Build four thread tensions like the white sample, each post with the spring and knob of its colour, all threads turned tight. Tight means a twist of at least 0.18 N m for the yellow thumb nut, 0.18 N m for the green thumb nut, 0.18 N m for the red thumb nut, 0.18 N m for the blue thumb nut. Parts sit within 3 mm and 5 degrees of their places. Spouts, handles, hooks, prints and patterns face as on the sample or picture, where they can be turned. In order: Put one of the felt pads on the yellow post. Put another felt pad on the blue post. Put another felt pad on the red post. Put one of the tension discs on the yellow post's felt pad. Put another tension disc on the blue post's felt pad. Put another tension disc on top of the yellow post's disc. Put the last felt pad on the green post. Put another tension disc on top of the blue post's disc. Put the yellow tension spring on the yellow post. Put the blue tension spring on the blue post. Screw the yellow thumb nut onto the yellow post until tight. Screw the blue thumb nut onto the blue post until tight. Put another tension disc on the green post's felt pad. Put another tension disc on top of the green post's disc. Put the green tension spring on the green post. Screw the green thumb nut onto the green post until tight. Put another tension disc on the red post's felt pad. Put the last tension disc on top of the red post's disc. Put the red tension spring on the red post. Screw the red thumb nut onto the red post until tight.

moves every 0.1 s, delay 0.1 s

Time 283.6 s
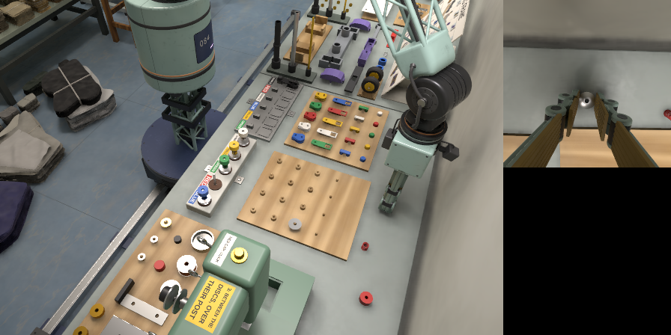C550 R587698390501600500449500414029e528537459

R492502487
R488502482
R486503479
R485503477
R486504478
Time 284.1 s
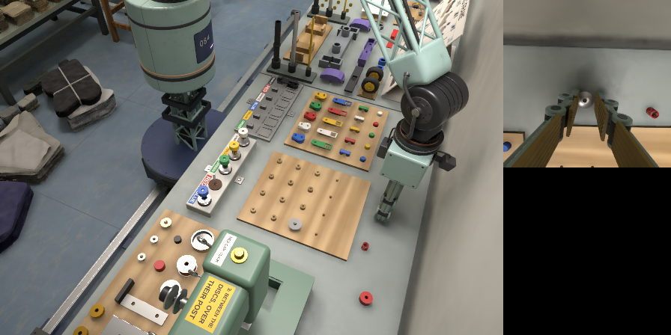C550 R582698382501600500449501414029e525540455

R487504479
R489504483
R493504490
R497504496
R499504499
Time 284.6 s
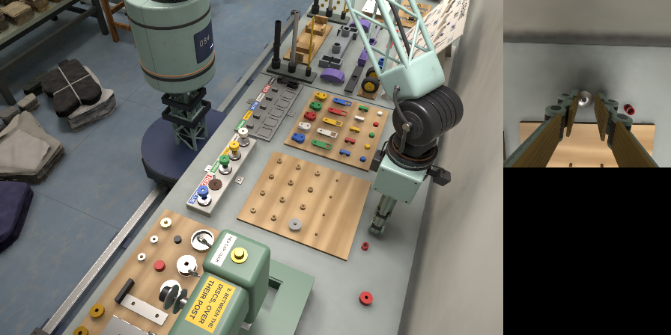C550 R578698374501600501449501414029e521543450

hold
R499503499499500501471
R500496499
R503490499500498501500
R512486497500494500500
